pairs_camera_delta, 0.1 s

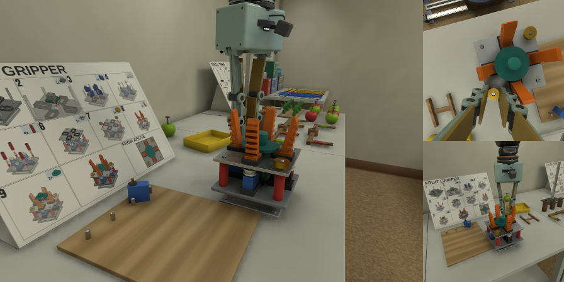R 74 -29 562, -2 95 31, -76 19 -62, 24. Base. Camera 278, 2 -95 -31

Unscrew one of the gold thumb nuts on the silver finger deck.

rotation rx=+0.0 ry=+0.9 rz=+0.3 grip=+10 | base forward=+0 left=+0 turn_left=+0.0
